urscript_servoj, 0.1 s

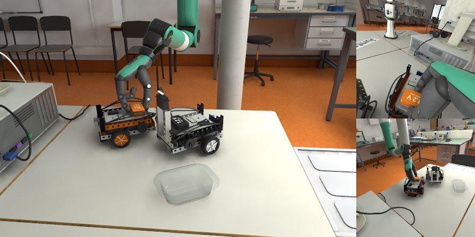R joints -79 -9 118 -20 -72 60, 213 470 103, -15 31 -94, 90 43 0, 23, tips 21 25 153, 23 83 155, 8 55 93. Camera -17 1306 479, 10 -89 -45, -99 -10 -2
servoj([-1.3769, -0.1658, 2.0540, -0.3432, -1.2519, 1.0495])
rq_move(205)
set_thumb([0.021, 0.025, 0.153])
set_index([0.023, 0.083, 0.155])
set_middle([0.008, 0.055, 0.093])

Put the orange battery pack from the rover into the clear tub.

rq_move(243)
set_thumb([0.023, 0.048, 0.148])
set_index([0.026, 0.064, 0.149])
set_middle([0.008, 0.055, 0.089])
